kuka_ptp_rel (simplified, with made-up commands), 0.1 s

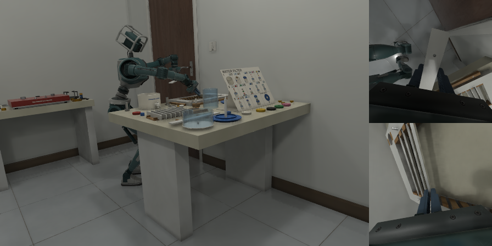R joints 82 34 -97 92 -125 40 -52, 604 -60 792, 59 40 -70, -55 -44 -71, 5. L joints 103 52 -89 115 102 -96 -34, 400 200 912, 1 0 -100, 99 -14 0, 35. Torso joints 262. Base. Camera 447 -2347 1055, 1 97 -22, 100 -2 -6

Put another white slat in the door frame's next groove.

R: PTP_REL {A1 -0.12, A2 -0.27, A3 -0.12, A4 -0.65, A5 0.52, A6 -0.61, A7 -0.84}
R: GRIP(0.0)
L: GRIP(0.0)
